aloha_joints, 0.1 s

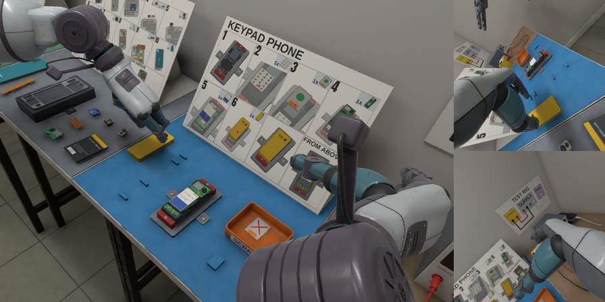R joints 79 64 -16 143 -136 87 -51, 664 -257 294, 66 60 -45, 63 -77 -11, 119, tips 21 -14 152, 30 130 154, 6 130 155. L joints 120 65 -82 115 101 -54 -49, 697 197 68, 33 0 -94, -1 100 -1, 34, tips 22 -20 153, 22 -96 155, 9 -54 93. Torso joints 275. Camera 321 -302 586, 59 43 -68, 65 -75 9
[2.093, 1.133, -1.429, 2.014, 1.769, -0.934, -0.860, 0.29, 0.022, -0.020, 0.153, 0.022, -0.096, 0.155, 0.009, -0.054, 0.093, 1.374, 1.112, -0.277, 2.489, -2.367, 1.525, -0.882, 1.00, 0.021, -0.014, 0.152, 0.030, 0.130, 0.154, 0.006, 0.130, 0.155, 0.275]

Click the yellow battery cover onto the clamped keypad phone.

[2.066, 1.141, -1.432, 2.008, 1.752, -0.914, -0.886, 0.29, 0.022, -0.020, 0.153, 0.022, -0.096, 0.155, 0.009, -0.054, 0.093, 1.374, 1.112, -0.278, 2.488, -2.368, 1.525, -0.882, 1.00, 0.021, -0.014, 0.152, 0.030, 0.130, 0.154, 0.006, 0.130, 0.155, 0.275]
